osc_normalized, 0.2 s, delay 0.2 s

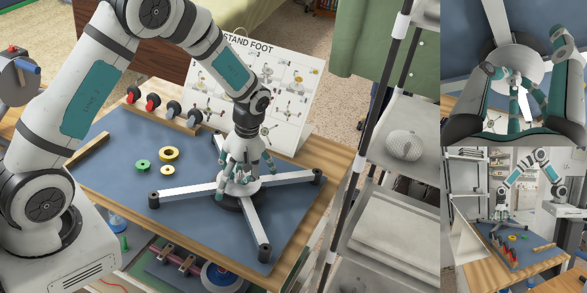R 574 42 73, -2 3 -100, 0 100 3, 21, tips 0 -18 144, 89 -29 145, 11 16 145, -11 16 145, -91 -30 145. Base. Camera -55 -645 908, 49 61 -62, 80 -60 5

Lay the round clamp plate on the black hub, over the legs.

[0.000, 0.002, 0.040, 0.000, 0.000, 0.000, 0.70, 0.000, 0.000, 0.000, 0.000, 0.000, 0.000, 0.000, 0.000, 0.000, 0.000, 0.000, 0.000, 0.000, 0.000, 0.000, 0.000, 0.000, 0.000]
